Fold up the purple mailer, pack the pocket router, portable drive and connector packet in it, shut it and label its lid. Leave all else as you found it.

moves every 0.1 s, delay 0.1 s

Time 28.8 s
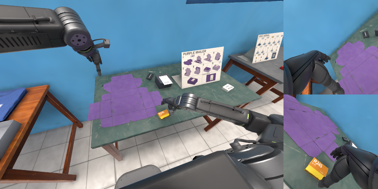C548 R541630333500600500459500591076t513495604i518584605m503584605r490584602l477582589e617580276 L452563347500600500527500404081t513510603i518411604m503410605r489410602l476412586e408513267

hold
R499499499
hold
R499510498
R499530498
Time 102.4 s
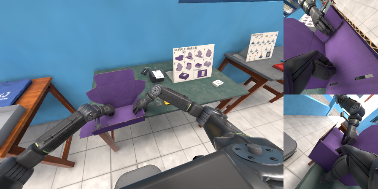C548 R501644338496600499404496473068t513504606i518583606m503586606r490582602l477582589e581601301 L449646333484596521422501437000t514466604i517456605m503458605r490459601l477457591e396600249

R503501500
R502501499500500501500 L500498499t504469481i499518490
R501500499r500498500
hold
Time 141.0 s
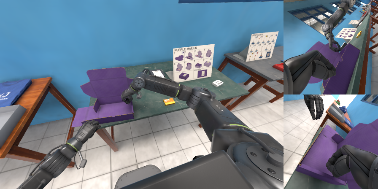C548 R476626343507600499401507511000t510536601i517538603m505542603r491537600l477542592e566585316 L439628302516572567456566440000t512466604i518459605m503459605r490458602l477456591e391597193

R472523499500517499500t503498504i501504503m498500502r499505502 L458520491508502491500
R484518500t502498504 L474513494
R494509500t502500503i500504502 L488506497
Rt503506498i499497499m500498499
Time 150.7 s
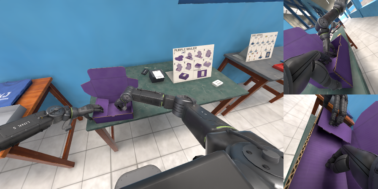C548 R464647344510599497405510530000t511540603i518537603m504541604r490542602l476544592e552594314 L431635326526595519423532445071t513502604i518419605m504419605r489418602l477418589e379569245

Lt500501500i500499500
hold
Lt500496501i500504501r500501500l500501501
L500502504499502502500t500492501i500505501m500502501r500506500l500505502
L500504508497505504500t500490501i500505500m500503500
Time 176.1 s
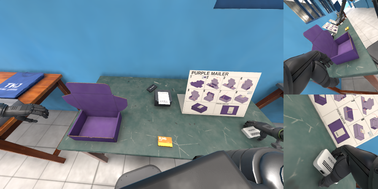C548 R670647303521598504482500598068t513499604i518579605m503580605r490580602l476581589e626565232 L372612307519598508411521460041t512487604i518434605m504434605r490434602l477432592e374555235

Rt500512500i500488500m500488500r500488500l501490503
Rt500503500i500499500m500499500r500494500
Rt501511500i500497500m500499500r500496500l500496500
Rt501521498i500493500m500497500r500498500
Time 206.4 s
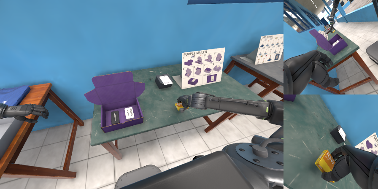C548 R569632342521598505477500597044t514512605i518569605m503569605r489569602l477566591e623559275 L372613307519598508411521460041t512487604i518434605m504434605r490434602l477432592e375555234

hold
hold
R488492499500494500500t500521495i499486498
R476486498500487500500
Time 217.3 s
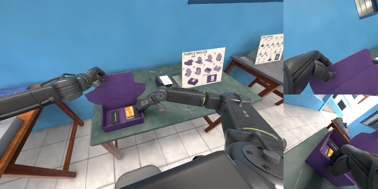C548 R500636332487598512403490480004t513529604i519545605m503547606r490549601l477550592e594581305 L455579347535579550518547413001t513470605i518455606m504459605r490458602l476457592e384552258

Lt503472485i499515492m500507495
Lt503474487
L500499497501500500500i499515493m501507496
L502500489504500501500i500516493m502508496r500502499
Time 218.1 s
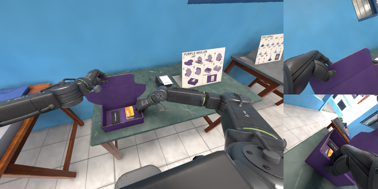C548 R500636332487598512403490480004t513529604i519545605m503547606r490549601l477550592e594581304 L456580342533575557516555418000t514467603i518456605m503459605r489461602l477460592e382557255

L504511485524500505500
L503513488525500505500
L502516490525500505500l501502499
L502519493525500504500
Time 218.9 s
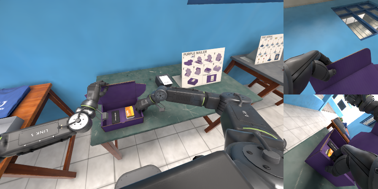C548 R500636333487598512403490480004t513529604i519545605m503547606r490549601l477550592e594581305 L457586338526535590507592462000t516466603i521456605m505457605r489458604l477459592e384577251

L500529504524500504500
L499531507524500504500t501475487i496512494l500503499e519527512
Rt505529486i497483492l501498499 L499531509523500504500e522528513
L499525508517501503500t503473486i496509496m499508496e518522510
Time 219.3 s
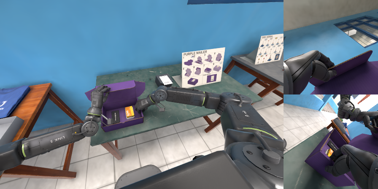C548 R500635332487598512403490480004t513529604i519545605m503547606r490549601l477550592e594581305 L457592340524513596502599486000t514468604i521459604m505457605r489456604l477458592e389586254

Rt504522490i498487494m501492496r500499500 L500515503508501501500t502479490i496506497m499506497r501507497l501503499
Rt501508498i500496498m500497499l500499500 L502500495499501498500t501492498i499502500m500503499r501503499l501502499
Rt500499500i501500500m500501500r500501500l500501500 L504487487492500497500t501500500i503500500m501501500r501501500l501501499
Rt499499500i499501500r500502500l500502500 L504477485488500496500t501501500i502499500m501500500r501500499l501500499
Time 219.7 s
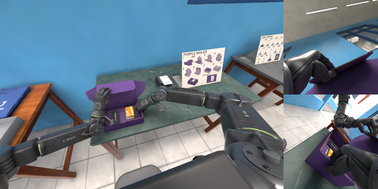C548 R500636332487599512403490480006t513528605i520546605m503547606r490549602l478550592e594581305 L457594339524505597500600495000t513470604i520458605m505456606r489455605l477457593e391589253

R500496500t500499500i500502500m500502500r500503500l500503500 L504470483487501497500t501501499i501498499m501499499r500499499
R500479499t500498500i500502500m500503500r500503500l500503500 L502471470t501502499i501498499m501497499r500497500l500497500
R501462500499501501500i500502500 L498475457494501498500t500502500i501497500m500496500r500497500l500496500e480483473
R503460500497506503500t500493499i500509499m500508499r500508500l499507500 L490479460493501495500t499507500i501490500m500490500r501491499l500489500
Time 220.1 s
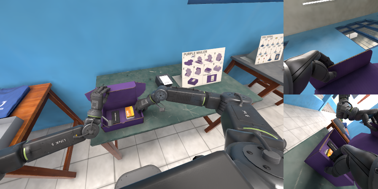C548 R500631332487598512402490480011t513526605i519549606m503550606r490553602l478554592e595579305 L457586331525516596503599483005t514472604i522455604m506454605r489453604l477454592e385584246

R506469502493512505500t500489500i499514500m500512500r500512500l500510500 L483481473489502491500t499512501i498483500m499486500r501487499l499484500
R508481504490517507500t500491500i499512500m501511500r500510500l499510500 L478484488484502487500i499484501m499488500r500485498l500487500
R509487506489519508500m501506500r500505500l500506500 L477486495482502485500i497490501m498491500r500490499
R509489507489520509500t500499500i499502500r499500500e515493490 L476488499481502485500l500494499
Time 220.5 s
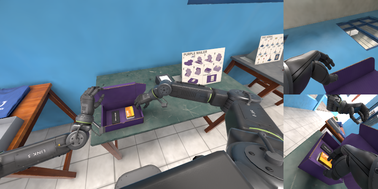C548 R502622334482598505402482497033t513516605i518561606m503562606r490563602l477564592e599576303 L452581325529527592514594468031t513483605i520438605m504440605r489438602l477440592e379577238

R509490506489521510500r500499500 L475490499482502484500i498500500r500499500
R509490506489521510500 L473493500482502484500
R509490507489520511500 L472495501482502484500l500499500
R509490508489520511500 L471499503482502483500i499500500
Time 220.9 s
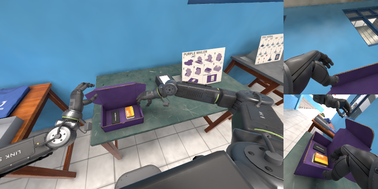C548 R504619335473596499405474519033t513516605i518562606m503562605r490563602l477564592e604574299 L444579325536538585527583452034t513484605i518438605m503438605r489437602l477435591e375570230

R509491508489520511500 L472501505482501483500
R510492508489520511500 L471504506483501482500
R510492509489519512500 L471506508484501482500
R510491509489519513500 L472509508484502482500
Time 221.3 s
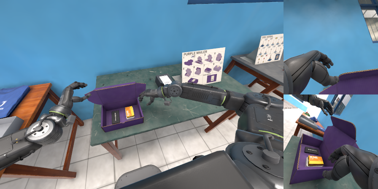C548 R507616338459591494418466546033t513517605i518562606m503562605r490562602l477564592e608573295 L435580327547546575542563435034t513484605i517438605m503438605r489437602l477436592e374565223

R510492510489519513500 L472512509485502481500
R510492510489519513500 L472515509485502481500
R511493511488518513500 L473517510486502480500
R511492511488517514500 L473519509487503480500
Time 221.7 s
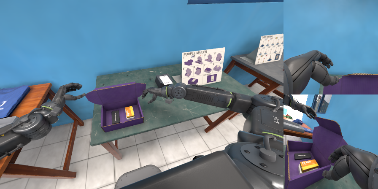C548 R510613342445583493435463566033t513517605i518562606m503562605r490562602l477564592e611572292 L426585330559547565551541424034t513484605i517438605m503438605r489437602l477436592e373563221

R511492512488517514500 L475522509487503479500
R511492512488517515500 L477526508488504479500
R510492513488516515500 L480529508488504479500
R510492513487515515500 L486532508489505480500
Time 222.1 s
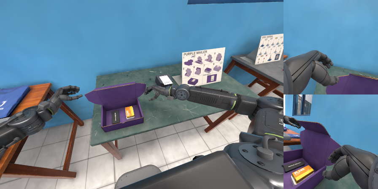C548 R513610346431572494455464582033t513517605i518562606m503562605r490562602l477564592e613571289 L419593333572540556554517418034t513484605i517438605m503438605r489437602l477436592e374565221

R509492514487515516500 L493532508490504481500
R508491515486514516500 L498525505493503487500
R507491516485514516500 L500514502
R505489516485513516500
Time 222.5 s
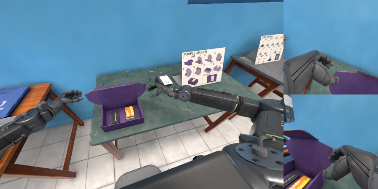C548 R515608351420560495472470591033t513517605i518562606m503562605r490562602l477564592e614574287 L417600335581532550553501415034t513484605i517438605m503438605r489437602l477436592e375570223

R503489516485513516500
R501489516484512515500 L500500499500500500500
R498489516483511515500
R492490515483511515500
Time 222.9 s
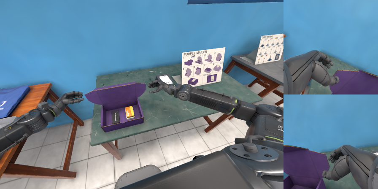C548 R515604356411545497489484598033t513517605i518562606m503562605r490562602l477564592e612580286 L417601335581531550552500415034t513484605i517438605m503438605r489437602l477436592e375570223

R488492514484510514500
R489495510489508510500
hold
R498498501498502502500
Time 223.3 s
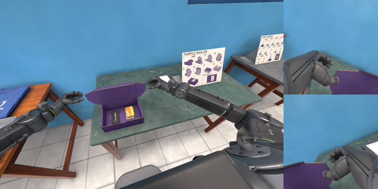C548 R511601361405531500500500600033t513517605i518562606m503562605r490562602l477564592e608589286 L417601335581531550552500415034t513484605i517438605m503438605r489437602l477436592e375570223

hold
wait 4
R499499498
hold
hold
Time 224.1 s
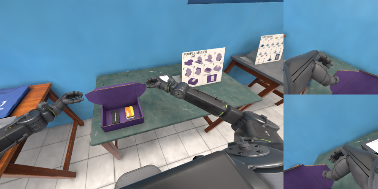C548 R511601361405531501501500600033t513517605i518562606m503562605r490562602l477564592e608590286 L417601335581531550552500415034t513484605i517438605m503438605r489437602l477436592e375570223

hold
hold
R502500496 L505500497
R502501493t500501500i500499500r500498500l500498500 L510501496t500499500r500502500l500502500
R496503493t500506499i500496499m500498499 L514502499500501500500t500494499i500503500m500502500
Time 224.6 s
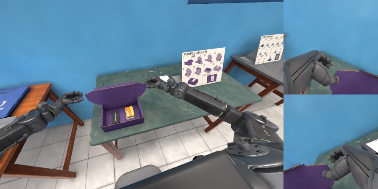C548 R511601360405531501501500600033t513517605i518562606m503562605r490562602l477564592e608590285 L418601335581531550552500415034t513484605i517438605m503438605r489437602l477436592e375571223

R489504495t500502500i500497500m500498500 L517504504t499497500i500502500r500502500l500503500
R483506497t500505500i500495500m500495500r500496500l500495500 L518505508t499495500i500505500m500505500r500505500l500505500e504512513
R482506499i500496500 L517506509t500497500i500505500m500505500r500505500l500505500
R486504499t500504500i500495500m500495500r500496500l500495500 L512505506t500496500i500505500m500505500r500505500l500505500
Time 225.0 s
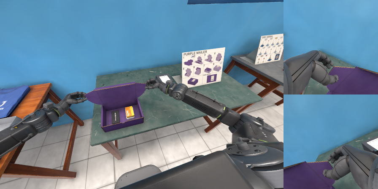C548 R508602359405531501501500600025t513521604i518558605m504559605r490559602l477561592e605595285 L423603336581531549552500414026t512479604i517441605m503441605r489441602l477440592e376573227

Rt499504500i500495500m500495500r500496500l500495500 Lt500496500i500505500m500505500r500505500l500505500
Rt499504500i500495500m500495500r500496500l500495500 L503500500t500496500i500505500m500505500r500505500l500505500
Rt500504500i500495500m500495500r500496500l500495500 Lt500496500i500505500m500505500r500505500l500505500
Rt500504500i500495500m500495500r500496500l500495500 Lt500496500i500505500m500505500r500505500l500505500
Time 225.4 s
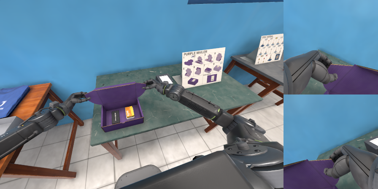C548 R505603359405531501501500600013t512526604i518551605m504552605r490554602l477554592e603597286 L425604337581531549552500414014t513474604i517448605m503448605r489447602l477447592e376575228

Rt500504500i500495500m500495500r500496500l499495500 Lt500496500i500506500m500505500r500501500l500505500
Rt500504500i500494500m500495500r500496500l499495500 Lt500496500i500506500m500505500l500505500
R500500497500501500500t500505500i500494500m500495500r500496500l500495500 L501499498500498500500t500496500i500506500m500505500l500505500
R499500491500507500500t500505500i500495500m500495500r500496500l500495500 L504500493500492500500t500496500i500505500m500506500l500505500
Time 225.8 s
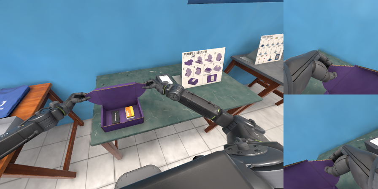C548 R505603359405531501501500600003t513530605i518545606m504547606r490549602l477548592e603597285 L425604337581531549552500415004t513470604i517454606m503453606r489449602l477452592e376575227

R499501485500515500500t500505500m500495500r500496500l500496500 L507501487500485500500t500495500m500501500
R500501480500521500500t500505499i499496499m500498499r500492500l500494500 L510501482500479500500t500497499i500503499m500502499r500501500l500505500e508527483
R500501478500525500500t501508497i499495498m500498498r500497500l501499500 L513501481500477500500t501493497i500505498m500503498r500502499l500501500e510531486
R497501478500526500500t501509497i499494498m500496498l501499500 L515501483500476500500l501502499
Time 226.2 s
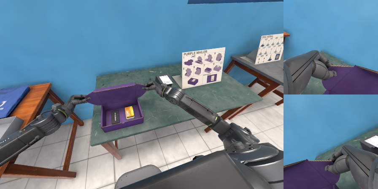C548 R505604354407532518519500598000t512531605i517542606m503545606r489546603l476544592e596611275 L427604333570532564567500426000t513468605i518457606m503454606r489449602l476456592e378581223

R494501479500526500500t501512496i500493497r500497499l502498499 L518501485500476500500l501502499
R492501480500526500500t501513496r500497499l501499499e440542461 L521501487500475499500
R489501480499526500500t501513495i499492497m500495498e436535464 L523500488500475499500t501493498i499506498l502501500
R487501481499526500500t501514495i498490496r501497498e433528467 L524500490499475500500t501492498i499507497e531547522
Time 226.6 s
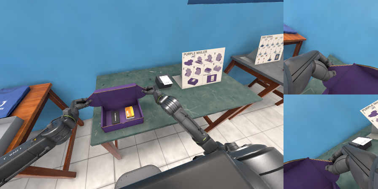C548 R504604349416533543545499589000t513533605i518543606m503544606r489545603l477543591e578625263 L431604330550533580585501447000t513467604i518456606m503455606r489450602l476457592e383592224

R484501482499525499500e436521473 L526500493499476500500e540552525
R482501484499525499500t501516494i499488495m501494497e440514481 L528499496499477500500t501490497i499509496m501504498l500501500e561567521
R481501486499524499500t501517494i500487495r500499500e442509485 L529499499499477500500e601589506
R479501487499524499500t501518493m501495498e440505486 L526500500499476500500t501488495i499511496e630590496
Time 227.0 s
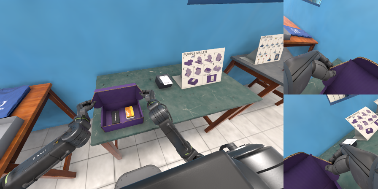C548 R500605345432535564568499573000t513533605i517544606m503543605r490543601l477543591e560631255 L439604329528534590595501470000t513467604i518455606m504455605r489450602l477457592e400611231

R478500488498523500500t500519492i499485494e444502492 L522503499498475500500t501486494i499513495r500501500e639571493
R481499491499517500500t498520491r500499500e459499497 L516504498497480500500e605540496
Lt500485494m500506497l501501500e562518499
Rt499520491i499483493m501493496
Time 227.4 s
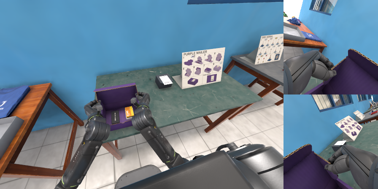C548 R495605342447536576582500557000t514534604i517546606m503545606r490543602l477543591e545631253 L442605328508536593600501492001t514467604i518453607m504454606r489451602l477458592e434629229

R495500498500500500500 Lt499484493i498516493r500501500
hold
Rm500492496r500498499
hold
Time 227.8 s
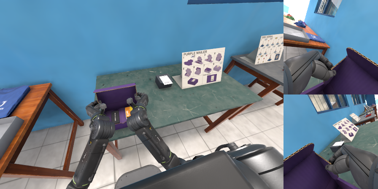C548 R495605342449536578584499555000t513534604i516546606m504545606r490542602l477543591e544631253 L443605328504536593600501495000t513466604i514453606m503454605r489452602l477459592e437630229

R498503495 L505503497500501499500i502517493m500507497r500501500l500501500
R499509487499499500500 L507509489499501499500e514503484
R501515480498500499500 L509516482498500499500e522505472
R502521475497500499500 L511519478498500500500t497484493i496516494m501505498r500501500e528505465
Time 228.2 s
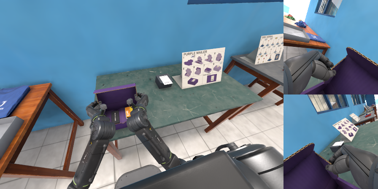C548 R495606339450536578584499554000t513534604i516547607m503545606r490542601l477543591e546631250 L444607325504537593600500496000t516467604i523454606m503456605r489453602l477459592e440631225

R503525476496499498500t499519492r500499500 L511522478497501500500e524503465
R503527478495499498500 L510525480496501500500
R503529480495499498500 L509527482495502500500
R503531482495498498500 L508530485495502500500i494518493r500501500l500501500
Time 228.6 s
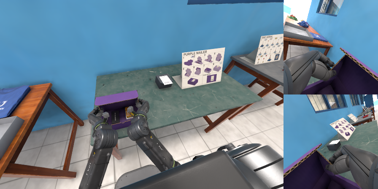C548 R497614333451540578584499554000t513534604i516547607m503545606r490542602l477543591e549631243 L446614319503540592600500497000t513467604i522452607m504456605r489454602l477460592e446631215

R502528486495498498500 L506527488495502500500
R501520491 L505519493t500483493i494518492m500503499
hold
Lt501483493i495518492m500502499r500501500
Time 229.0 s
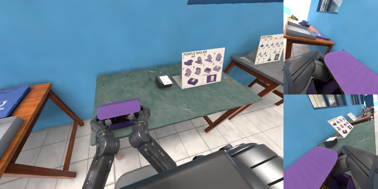C548 R498621329451543576584500554000t512534604i516547607m503544606r490541602l477543591e553631239 L446621315503543590600500496000t513467604i522453607m504457605r489454602l477460592e446631209

Rt499518492i500481492m501493497r500499499
Lt502482492i495519491m500501499
hold
Lt502483493m500502499r500501500
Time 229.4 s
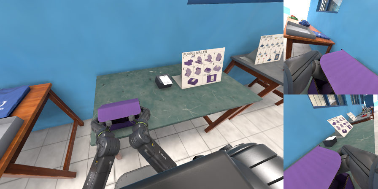C548 R498621329451544576584500554000t512534604i517546607m503544606r490540601l477543591e552631238 L447622315504544590600500496000t513466604i516454606m503456605r489455602l477460592e446631209

Rt499515494i499484494m501495498 Lt501484493i501517493
R499500499t499506498i500494498m500498499
R500500498t500499500i501500500m500501500 Lt500484493i500519492r500501500
R500500496t500499500i502502501r500502500l500502500
